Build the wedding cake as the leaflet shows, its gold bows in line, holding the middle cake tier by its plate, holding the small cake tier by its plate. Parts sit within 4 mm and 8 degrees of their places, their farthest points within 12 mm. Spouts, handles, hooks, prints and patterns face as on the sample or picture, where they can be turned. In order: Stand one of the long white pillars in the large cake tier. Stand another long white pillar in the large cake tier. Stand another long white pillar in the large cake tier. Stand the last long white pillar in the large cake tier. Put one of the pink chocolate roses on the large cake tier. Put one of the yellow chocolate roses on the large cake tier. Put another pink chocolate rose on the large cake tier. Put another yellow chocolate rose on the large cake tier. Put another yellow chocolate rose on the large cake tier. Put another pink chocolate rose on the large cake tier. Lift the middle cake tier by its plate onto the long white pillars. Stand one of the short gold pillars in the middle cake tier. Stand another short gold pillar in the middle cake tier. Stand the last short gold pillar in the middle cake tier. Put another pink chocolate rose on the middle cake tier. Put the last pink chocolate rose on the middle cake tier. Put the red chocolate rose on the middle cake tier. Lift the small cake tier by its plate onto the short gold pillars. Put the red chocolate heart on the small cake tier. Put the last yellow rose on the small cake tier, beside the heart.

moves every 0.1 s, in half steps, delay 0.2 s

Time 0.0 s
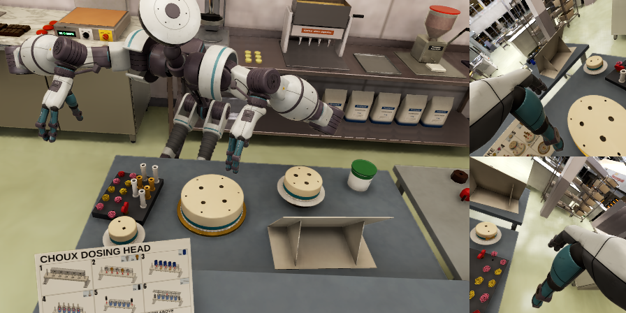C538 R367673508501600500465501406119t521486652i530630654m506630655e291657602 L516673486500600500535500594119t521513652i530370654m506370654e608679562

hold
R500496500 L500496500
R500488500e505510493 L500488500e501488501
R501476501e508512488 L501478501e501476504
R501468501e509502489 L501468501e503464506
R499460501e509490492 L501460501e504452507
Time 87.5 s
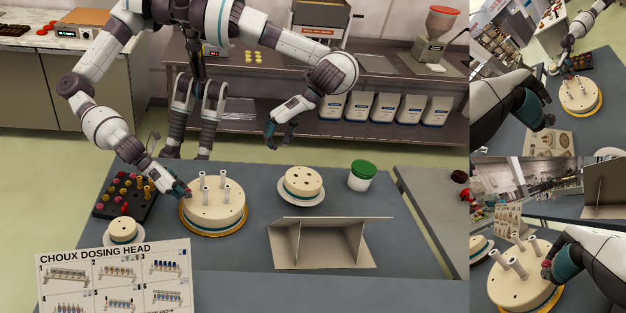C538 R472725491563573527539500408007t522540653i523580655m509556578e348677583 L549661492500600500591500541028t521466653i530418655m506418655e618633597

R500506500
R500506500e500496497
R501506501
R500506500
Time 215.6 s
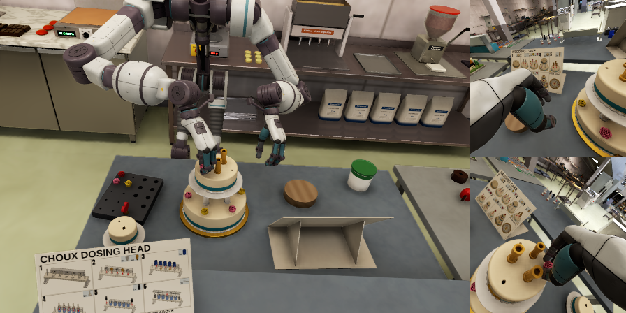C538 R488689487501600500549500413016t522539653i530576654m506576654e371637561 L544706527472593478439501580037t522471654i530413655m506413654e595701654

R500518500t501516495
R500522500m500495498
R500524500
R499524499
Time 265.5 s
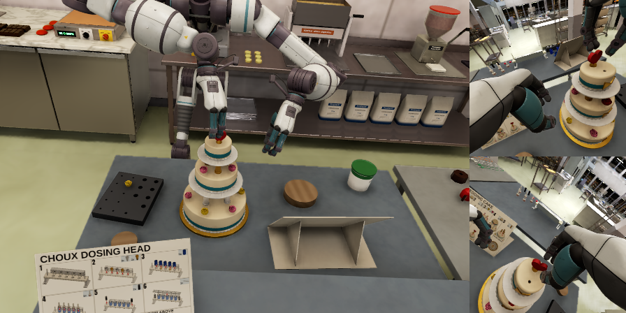C538 R494655492500600500519500402030t521532653i530582654m506582654e382574557 L542677508465593500504501600038t521471653i530412654m506413654e622663627

R417562494e435532521
R418562499e435534524
R416564503e436536525
R418562507e441534527
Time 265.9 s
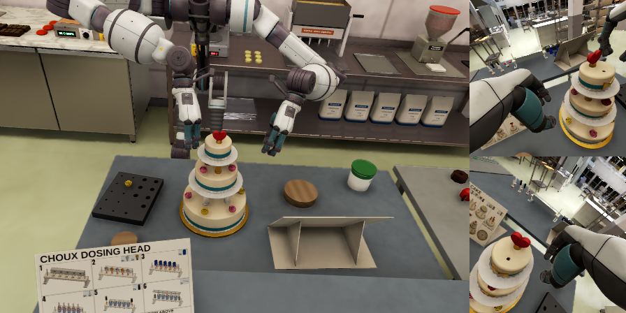C538 R475667490501600500518500402030t521533654i530583654m506583655e367580561 L541677508465594500504501600038t521471653i530412654m506413654e622663627

R419566511e442534528
R420564516e440534532
R422568524500502500500e440536535
R423564529e444534537
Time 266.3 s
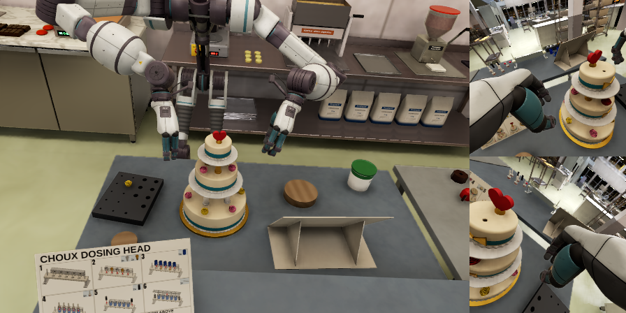C538 R457681492501600500518500402030t521533654i530583654m506583655e354588567 L542677508465594500504502600038t521471653i530412654m506413654e622663627

R426564534e444534540
R429566540e444536542
R431564543e448536544
R433562545e450534546
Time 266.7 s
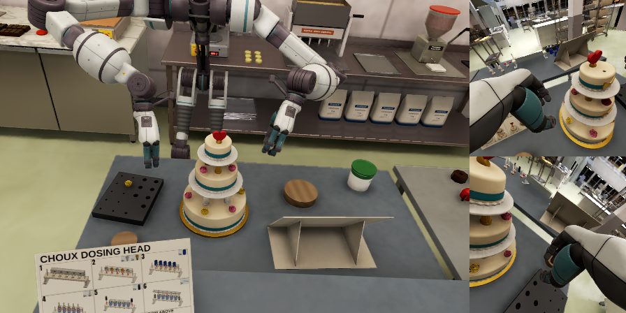C538 R441695498501600500518500402030t521533654i530583654m506583655e341596575 L542677508465594500504501600038t521471653i530412654m506413654e622663627

R434564549e451532547
R435570551
R438566545500502500500
R443578544
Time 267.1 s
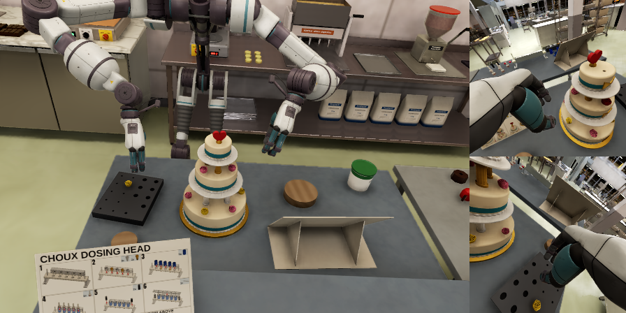C538 R426709508501600501518500402030t521533654i530583654m506583655e330603585 L542677508465594500504501600038t521471653i530412654m506413654e622663627

R451580539e476538533
R465570527
R481556515
R493534507
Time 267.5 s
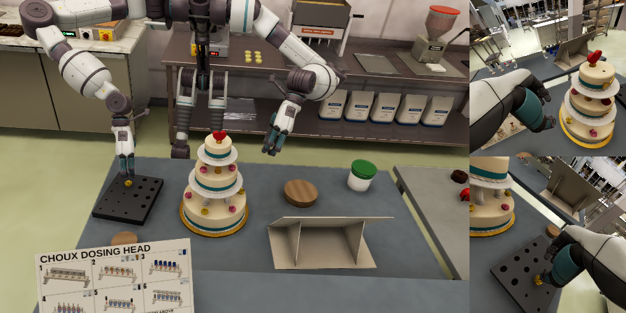C538 R413725517501600501517500401030t521533654i530583654m506583655e322612594 L541677508465594500504501600038t521471653i530412654m506413654e622663627

R499512501
hold
hold
R500522500
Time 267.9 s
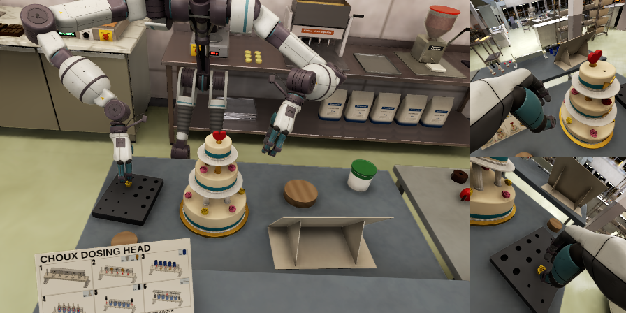C538 R411732519501600501517500401030t521533654i530583654m506583655e321617596 L542677508465594500504501600038t521471653i530412654m506413654e622663627

R500544500
R500550500e512526489
R500538497
R501522499
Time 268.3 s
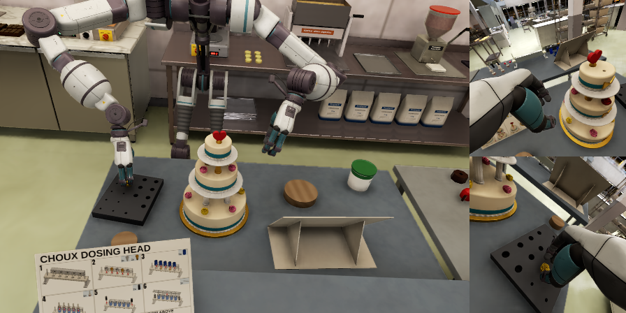C538 R411739520501600501517501401030t521533654i530583654m506583655e322620595 L542677508465594500504501600038t521471653i530412654m506413654e622663627

hold
hold
hold
hold
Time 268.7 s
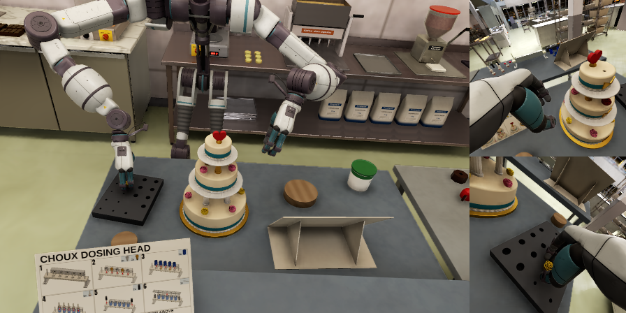C538 R411742519501600501517501401030t521533654i530583654m506583655e324622594 L542677508465594500504501600038t521471653i530412654m506413654e622663627

hold
R499500501
hold
hold
R499500499
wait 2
Rt500506500i500498501m500496500
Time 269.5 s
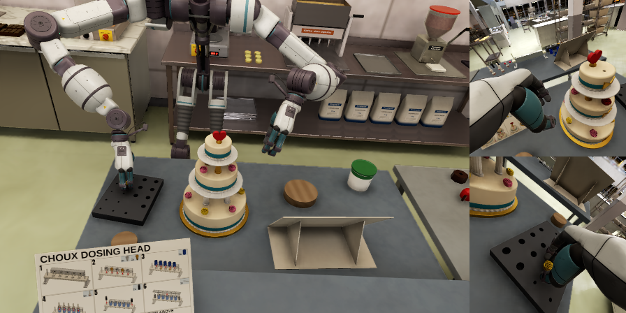C538 R411742519501600501517501401030t521533654i530583654m506583655e324622594 L542677508465594500504501600038t521471653i530412654m506413654e622663627

Rt500507500i500496501m500494500
Rt500507500i500495500m500494500
Rt500506500i500493500m500494500
Rt500500499i500493500m500499500
Rt500504499i500497499m500499499
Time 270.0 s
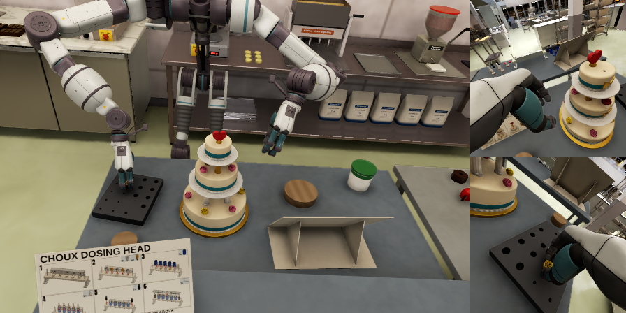C538 R411742519501600501517500401020t521538654i530579655m506578655e324622594 L542677508465594500504501600038t521471653i530412654m506413654e622663627

Rt501509497i500497498m500498498
Rt501512497i500496498m500497499
R500486500t501509497
R500462500500498500500t501508498
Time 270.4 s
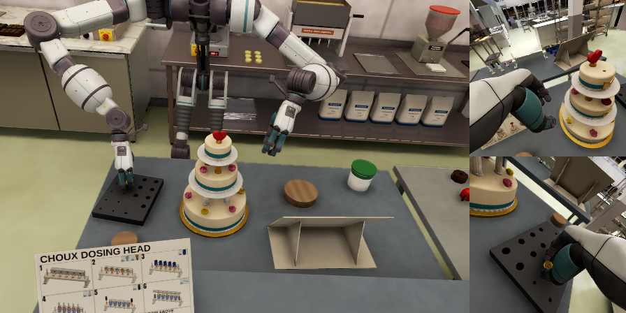C538 R411742519501600501517500401018t521539653i530577655m506577655e324622594 L542677508465594500504501600038t521471653i530412654m506413654e622663627

R504438499500488500500e490454507
R509424498500476500500
R516416497500466500500e487444512
R526418496501462501500t500509498i500494498m500497498e491448508
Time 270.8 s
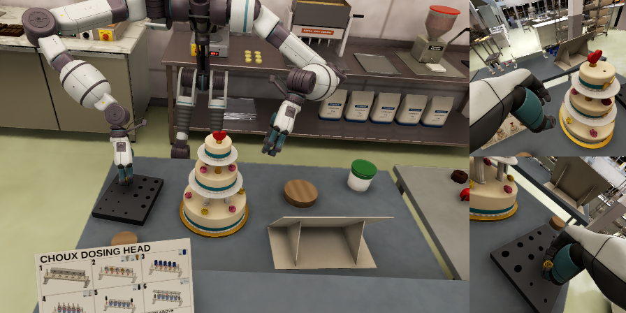C538 R411735519501600500520500402017t522540653i530577655m506577655e322618595 L542677508465594500504501600038t521471653i530412654m506413654e622663627

R534418493501462499500t500510497i500493497m500496498e499454501
R540418491501462499500t501511497e506448492
R546426491501462499500i500494498e511454485
R552426488500462500500e520452477
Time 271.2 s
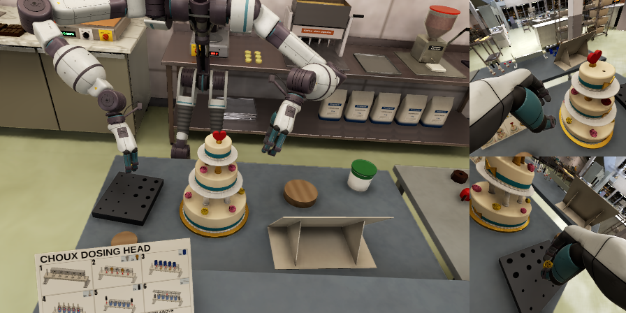C538 R416717518500600500545500411016t521540653i530577654m506577654e320606597 L542676508465594500504502600038t521471653i530412654m506413654e622662627

R554430489500462500500e523462474
R559430487501462499500e526460472
R560438489501462499500
R563436486500462500500
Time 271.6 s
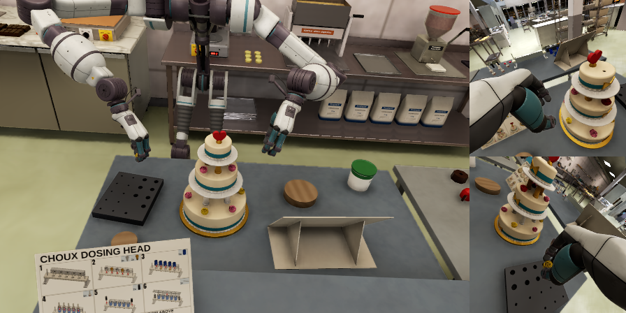C538 R427701516500600499568500427016t522540653i530577654m505577654e323597593 L542676508465594500504501600038t521471653i530412654m506413654e622663627

R566440486500464500500
R566442486501464499500
R564446488501462499500
R567446488501462499500
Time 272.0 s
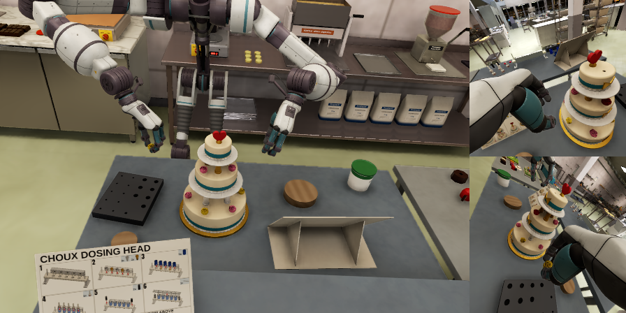C538 R440688513500600500585500448016t522540653i530577654m505577654e331590585 L542677508465594500504501600038t521471653i530412654m506413654e622663626

R569446487500462500500e549504456
R570448488500462500500e553504455
R571448487500462500500e556506455
R571452487500464500500e560510454
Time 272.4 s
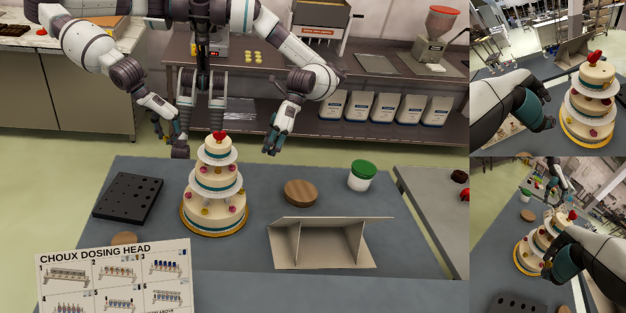C538 R454676511500600500597500474016t522540653i530577654m505577654e339591577 L541677508465594500504501600038t521471653i530412654m506413654e622663626

R570450485500464500500e566506454
R570452485500462500500e578498452
R573452485500462500500
R574454487500464500500
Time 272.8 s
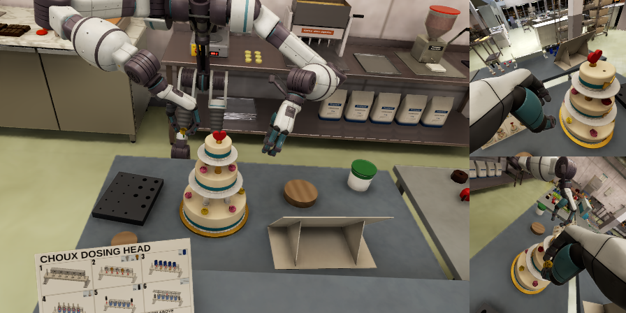C538 R470665508500600500600500502016t522540653i530577654m505577654e353593567 L542677508465594500504501600038t521471653i530412654m506413654e622663627

R576460488501464501500
R577462484500462500500e600498458
R570478485500466500500e594498467
R553500490500474500500
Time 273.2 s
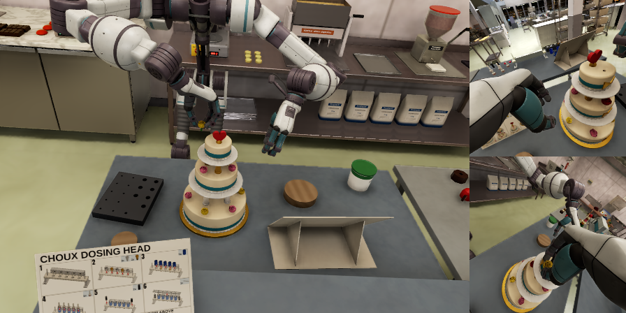C538 R485655505500600501596499529016t522540653i530577654m505577654e371593557 L542677508465594500504501600038t521471653i530412654m506413654e622663627

R531510496500484500500
R510510499500492500500
hold
hold
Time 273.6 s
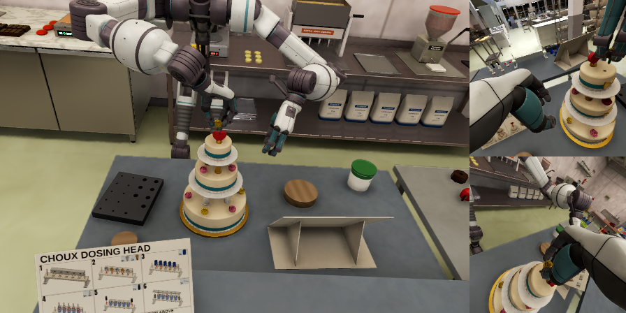C538 R498654503500600501588499548016t522540653i530577654m505577654e387595552 L542677508465594500504501600038t521471653i530412654m506413654e622663627

R500500500
R501508499
R501524499
R499532499
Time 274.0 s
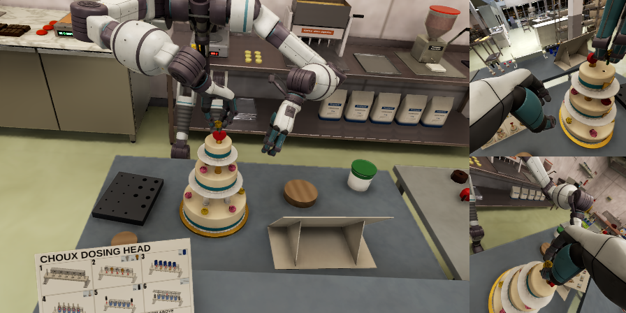C538 R497654503501600501587499549016t522540653i530577654m505577654e387595552 L541677508465594500504501600038t521471653i530412654m506413654e622663627

R497528500
R497518500t500510498e500502500
R500514500
R501508501
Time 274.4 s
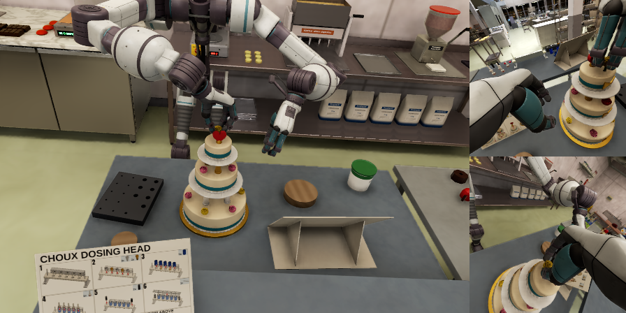C538 R497659502501600501587499549016t522540653i530577654m505577654e387599551 L542677508465594500504501600038t521471653i530412654m506413654e622663627

hold
R499506499
hold
R500506500
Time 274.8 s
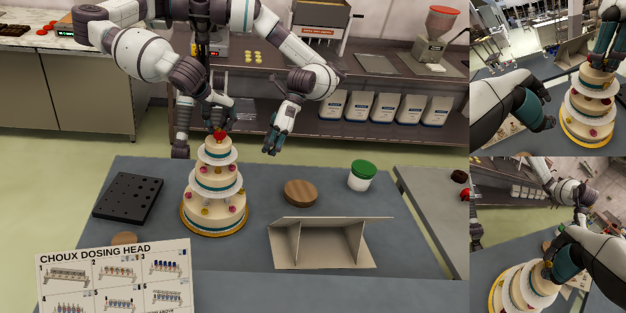C538 R497660503501600501587499549016t521540653i530577654m505576654e388598551 L542677509465594500504501600038t521471653i530412654m506413654e622662627

R500508500t500515495i499490497m501494498
R500514500t501517495i499489497
R500520500
R500524500t501517495
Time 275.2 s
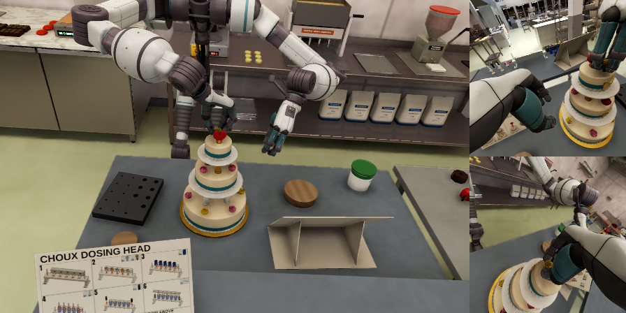C538 R497661503501600501587499549016t521540653i530577654m506576654e387599551 L542677508465594500504501600038t521471653i530412654m506413654e622662627

R500524500
R500524500
R500522500
hold
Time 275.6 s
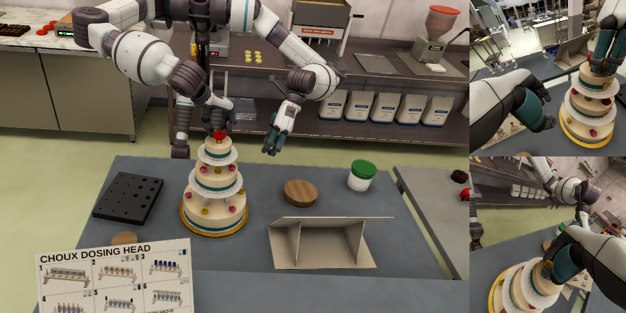C538 R497663503501600501587499549015t521541653i530577654m506576654e387600551 L542677508465594500504501600038t521471653i530412654m506413654e622662627

R500522497
hold
hold
R499514499t501509498i500494499m500497499
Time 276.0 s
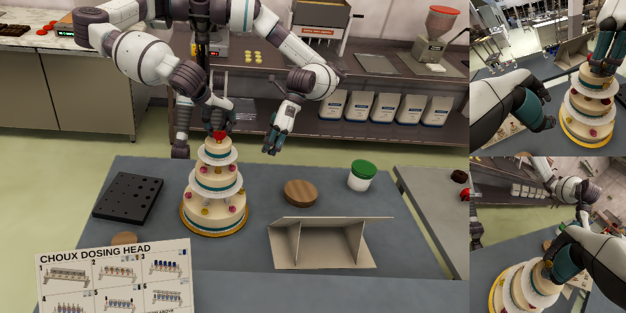C538 R497663503500600500587500549015t521541653i530577654m506577654e388600551 L542677509465594500504501600038t521471653i530412654m506413654e622662627

R500508497t499500500i500499500m500499500
Rt500499500i500501500m500501500
R499508499500500500500t500499500
R499506499t500499500i500501500m500501500
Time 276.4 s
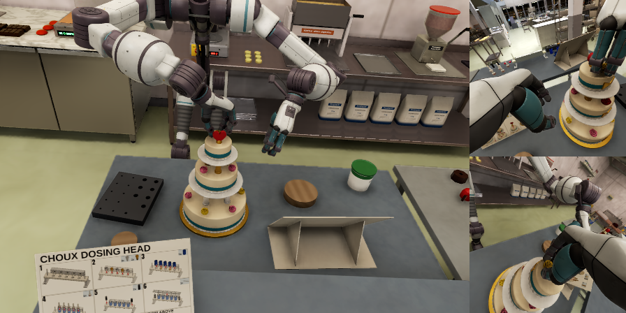C538 R497663503500600501587500549017t522540653i530577655m506577655e388600551 L542677509465594500504501600038t521471653i530412654m506413654e622663627

R500500500t500498500i500501500m500501500
R500482500t500494500i500505500m500505500e499484501
R496458501t500489500i500510500m500510500e494472503
R484430506t500488500i500511500m500511500e483462508
R470418514t500489500i500511500m500510500e468458513
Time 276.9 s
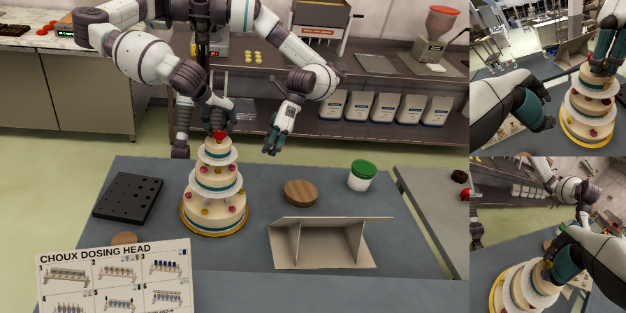C538 R497662503500600501587500549022t521537653i530580655m506580655e388599551 L542677508465594500504501600038t521471653i530412654m506413654e622663627

R451420523i500505500e452456519
R436438528e435470526
R439454525e444476524
R454472520
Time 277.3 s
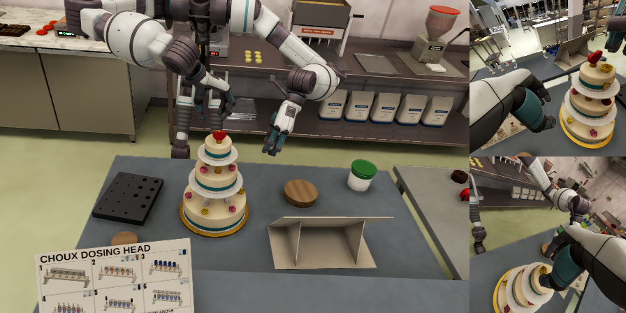C538 R491646505500600500587500549049t521524653i530593655m506593655e381590554 L542677508465594500504501600038t521471653i530412654m506413654e622663627

R477484510
hold
hold
R500502500
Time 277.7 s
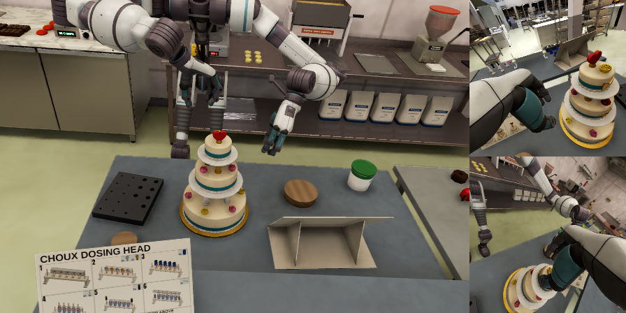C538 R481638510501600500587499549050t521523653i530593655m506593655e371587558 L541676508465594500504501600038t521471653i530412654m506413654e622662627

hold
hold
hold
hold
